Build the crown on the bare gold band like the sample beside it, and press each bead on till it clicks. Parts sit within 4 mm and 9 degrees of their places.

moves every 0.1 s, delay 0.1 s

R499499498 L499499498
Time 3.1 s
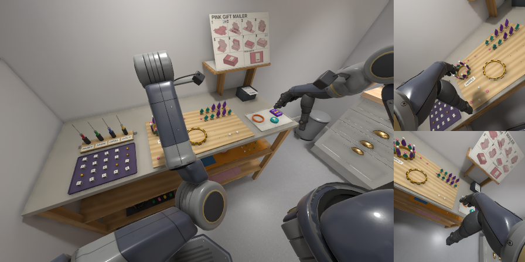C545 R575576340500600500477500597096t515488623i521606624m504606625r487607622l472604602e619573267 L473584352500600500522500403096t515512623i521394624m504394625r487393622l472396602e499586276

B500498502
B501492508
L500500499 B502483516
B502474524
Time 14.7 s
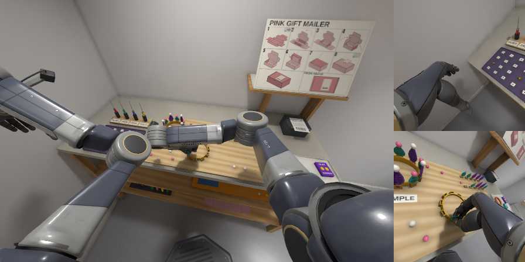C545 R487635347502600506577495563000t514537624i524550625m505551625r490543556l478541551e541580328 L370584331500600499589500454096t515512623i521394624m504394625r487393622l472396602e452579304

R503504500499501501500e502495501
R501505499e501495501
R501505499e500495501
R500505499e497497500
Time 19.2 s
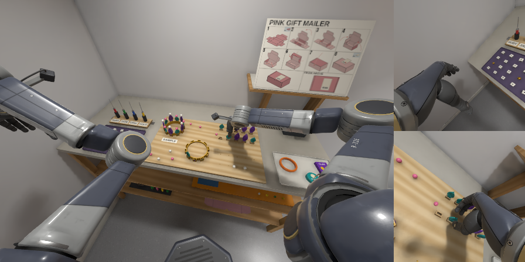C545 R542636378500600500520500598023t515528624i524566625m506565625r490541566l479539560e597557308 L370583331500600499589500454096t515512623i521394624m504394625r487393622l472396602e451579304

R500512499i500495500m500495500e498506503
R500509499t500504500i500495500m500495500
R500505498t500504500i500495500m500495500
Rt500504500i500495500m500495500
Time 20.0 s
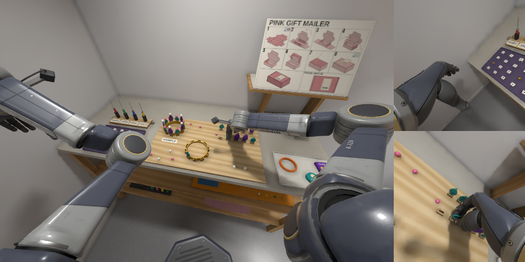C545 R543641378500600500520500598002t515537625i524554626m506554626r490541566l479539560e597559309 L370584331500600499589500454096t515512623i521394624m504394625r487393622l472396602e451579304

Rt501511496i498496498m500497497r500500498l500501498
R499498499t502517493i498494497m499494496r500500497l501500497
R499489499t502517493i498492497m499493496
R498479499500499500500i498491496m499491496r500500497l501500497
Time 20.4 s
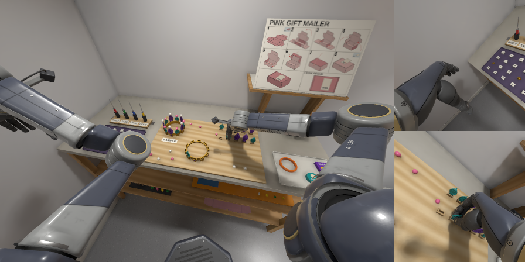C545 R543641378500600500520500598000t515539624i524554626m506554625r490541564l479539558e597559309 L370584331500600499589500454096t515512623i521394624m504394625r487393622l472396602e451579304

R491480497500494500500r500500497
R480485494501488500500l500500498e497490501
R464490491501479501500r500500497l500500498e493493505
R452492488501472501500e492497507
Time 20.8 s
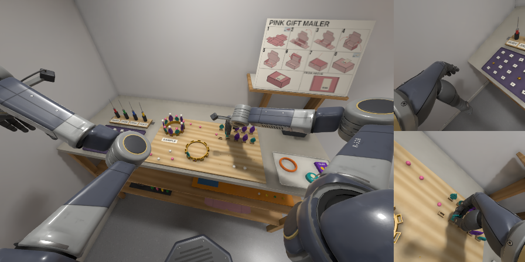C545 R538634377500600501511499599000t515539624i523553625m506553625r490540561l479539555e597555308 L370583331500600499589500454096t515512623i521394624m504394625r487393622l472396602e451579304

R445494486501468501500r500501497l500501498e489500510
R442496485501466501500e483500514
R441497486501466502500e480502516
R442499486500466502500t501516494r499501498l500501499
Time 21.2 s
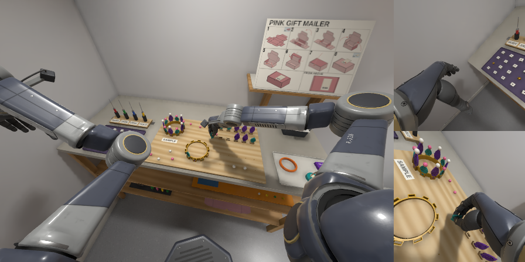C545 R515632372498600501465498594000t515539624i523553625m506553625r490541558l479540553e592554312 L370584331500600499589500454096t515512623i521394624m504394625r487393622l472396602e451579304

R445501487500467502500
R449503488501470502500
R461506490501477501500r500501499l500501499e478518514
R475507493500484501500e485516509
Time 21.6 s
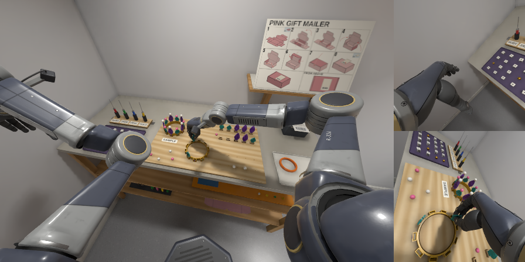C545 R491632367495600500425497567000t515539624i523553625m506553625r490542556l478541552e582559319 L370584331500600499589500454096t515512623i521394624m504394625r487393622l472396602e452579304

R488504496500492501500
R497501497
hold
hold
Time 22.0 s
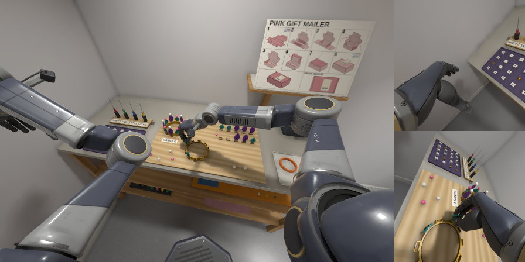C545 R484635365495600499416496555000t515539624i523553625m506553625r490543556l478542551e578563322 L370584331500600499589500454096t515512623i521394624m504394625r487393622l472396602e452579304

hold
hold
R501500500
hold
hold
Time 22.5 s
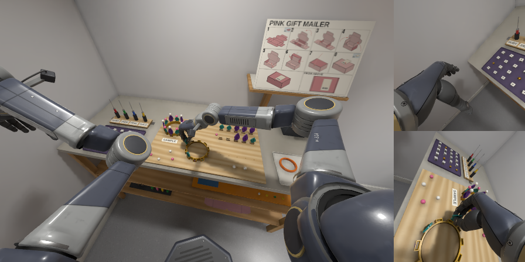C545 R484635365494600499417496555000t515539624i523553625m506553625r490543556l478542551e579563322 L370584331500600499589500454096t515512623i521394624m504394625r487393622l472396602e452579304

hold
R500500498501498500500
R501502497502496500500
R502503496502495500500
R502504496
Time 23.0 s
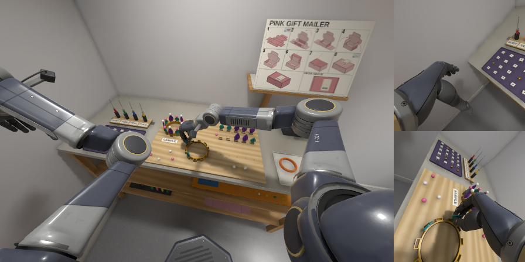C545 R485636365494600501415495552000t515539624i523553625m506553625r490543556l478542551e579564321 L370584331500600499589500454096t515512623i521394624m504394625r487393622l472396602e452579304

R500505497
R500505499
R500505499500499500500
R500506499
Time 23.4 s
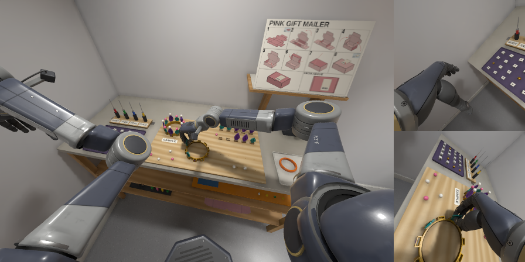C545 R485638364494600501414495550000t515539624i523553625m506553625r490543556l478542551e580566321 L370584331500600499589500454096t515512623i521394624m504394625r487393622l472396602e452579304

R500505499
R500503499
hold
hold
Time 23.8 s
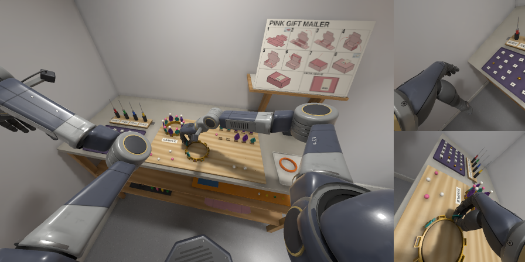C545 R485640364494600501413495549000t515539624i523553625m506553625r490543556l478542551e580568321 L370584331500600499589500454096t515512623i521394624m504394625r487393622l472396602e452579304

R500499498
Rt501513496i499494498m500493497
R500500499t500505499i500498499m500497499
R500501499t500499500i500501500m500501500
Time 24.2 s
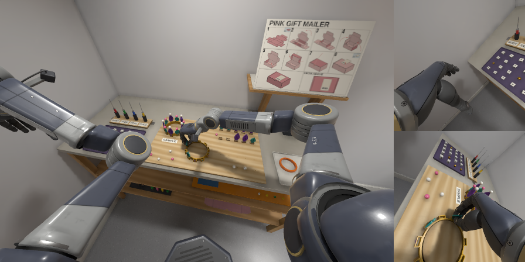C545 R485640364494600501413495549000t515539624i524553625m506553625r490543556l478542551e580568321 L370584331500600499589500454096t515512623i521394624m504394625r487393622l472396602e452579304

Rt500498500i500502500m500502500
Rt500497500i500503500m500503500
R500494499t500496500i500504500m500504500
R500488498t500491500i500510500m500510500r500498503l500499501
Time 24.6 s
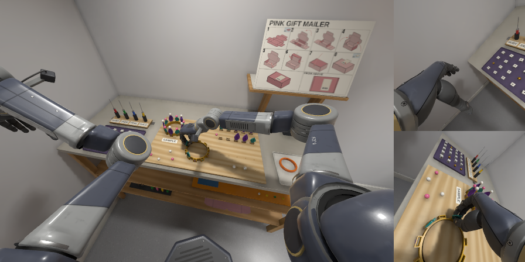C545 R485640364494600501413495549005t515536624i524556625m506556625r490543556l478542551e580568321 L370584331500600499589500454096t515512623i521394624m504394625r487393622l472396602e452579304

R500481498t500493500r500498506l501498505e501488500 Le499501500
R501477500501501500500m500507500r500499505l500498504e502486499
R508480505501506500500r500500503l500500504e505486497
R517487510500512500500i500501500r500500502l500499504e505483496
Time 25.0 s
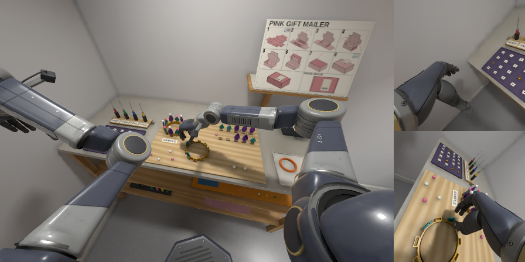C545 R485632365494600502414494551021t515529624i524565625m506565625r490541561l478540555e581564321 L370584331500600499589500454096t515512623i521394624m504394625r487393622l472396602e452580304

R529492519499521499500r500500502l501499504
R539494526499528499500r500500502
R546497530499533499500r500500502
R548498531499535499500r500500502e504487495
